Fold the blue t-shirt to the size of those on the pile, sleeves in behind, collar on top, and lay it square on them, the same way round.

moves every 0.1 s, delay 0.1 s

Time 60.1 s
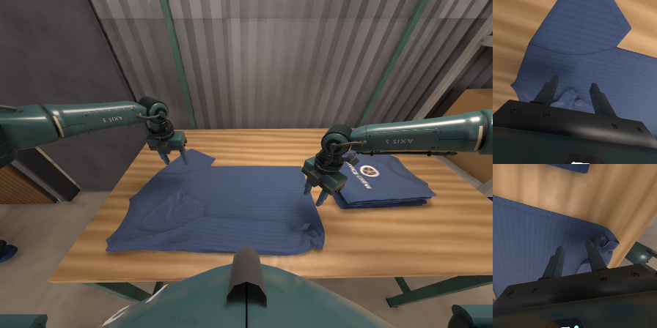C543 R551615330498600493544495410040e608527293 L433608368500600508600500501060e397535300 E500543

R500505485502515498500e509505493
R501505486502515499500e509510493
R501505486502514499500e507507494
R500505487502513499500e504504496
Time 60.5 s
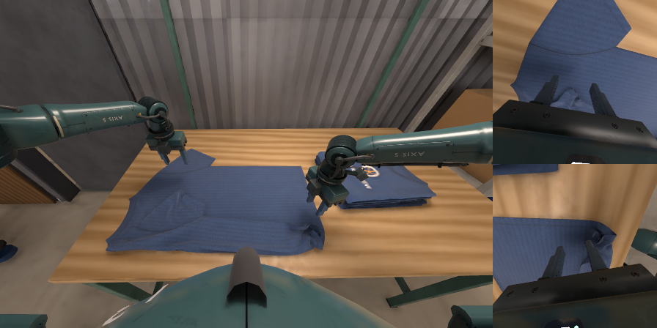C543 R551617324498600497523498403040e611530290 L433608368500600508600500501060e397535300 E500543

R500504489501512499500
R500504490501511499500
R501504491501509499500
R500503492501507499500
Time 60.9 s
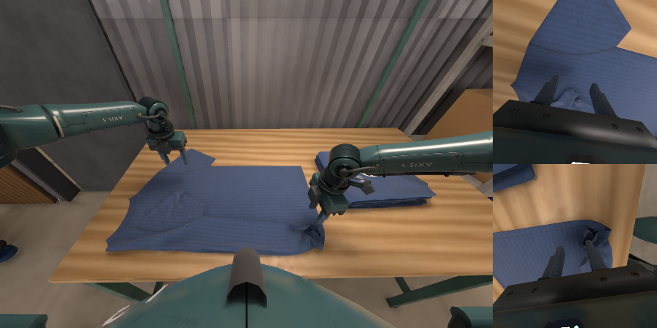C543 R551619319500600499507499400040e612531289 L433608368500600508600500501060e397535300 E500543

R500501495
R500500498500502500500
R500500500
hold
